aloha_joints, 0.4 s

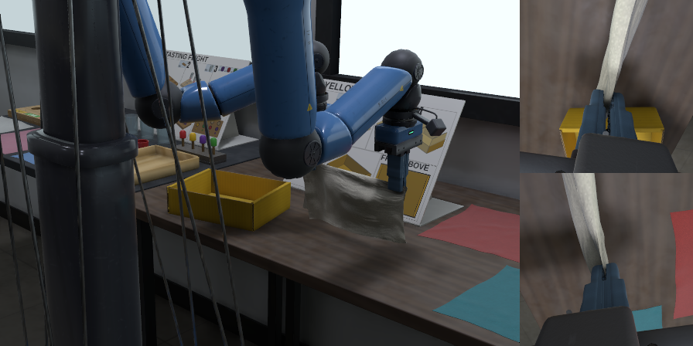R joints 1 0 114 0 -111 -92, 434 -224 148, 5 0 -100, 100 0 5, 2. L joints -34 10 101 -1 -109 -57, 432 -14 149, 5 -1 -100, -100 0 -5, 8. Torso joints 757. Base. Camera -687 -894 553, 70 65 -29, 68 -73 1
[-0.588, 0.178, 1.767, -0.022, -1.896, -0.990, 0.08, 0.023, 0.000, 1.982, 0.002, -1.934, -1.598, 0.02, 0.757, 0.000, 0.000, 0.000]

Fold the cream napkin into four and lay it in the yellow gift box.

[-0.526, 0.202, 1.739, -0.024, -1.894, -0.910, 0.04, -0.029, 0.132, 1.830, 0.005, -1.906, -1.690, 0.00, 0.757, 0.000, 0.000, 0.000]
